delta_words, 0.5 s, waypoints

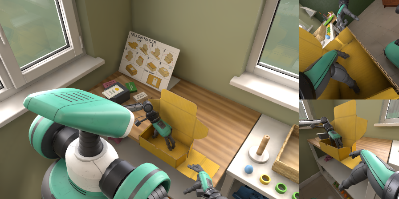R 169 1046 603, -60 70 40, 28 -28 92, 96, tips 15 -13 123, 24 106 124, 6 106 125, -10 40 66, -22 39 60. L 60 1072 834, 4 100 -2, -77 4 64, 96, tips 14 16 120, 23 -104 125, 6 -107 125, -10 -40 66, -21 -39 60. Base. Camera 1886, -1 67 74, 100 1 0

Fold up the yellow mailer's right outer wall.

R left 33 down 51 near 32 tipaway 7 cw 17 tipright 16t500501500i500500500m500500500r500500499l500500500 L left 3 down 7 tipaway 1 tipleft 2t501499501i500499500m501502501r500500499l500500500 B500500500
